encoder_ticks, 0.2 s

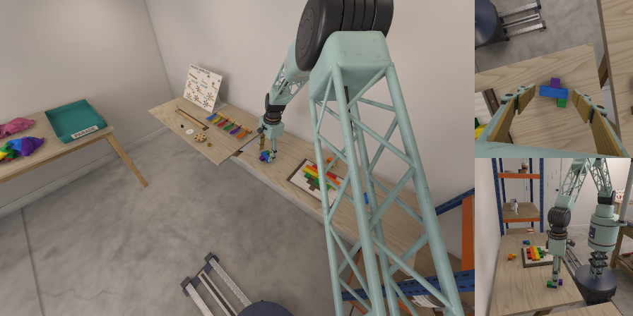R joints -44 56 83 0 41 66, 679 631 57, 0 0 -100, 37 93 0, 101. Torso joints 162. Base. Camera 37 265 790, 49 47 -74, 69 -72 0
1544,2681,2994,2046,2519,2798,101,162,0,0,2048

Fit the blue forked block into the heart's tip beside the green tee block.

1544,2691,2993,2046,2508,2799,101,162,0,0,2048
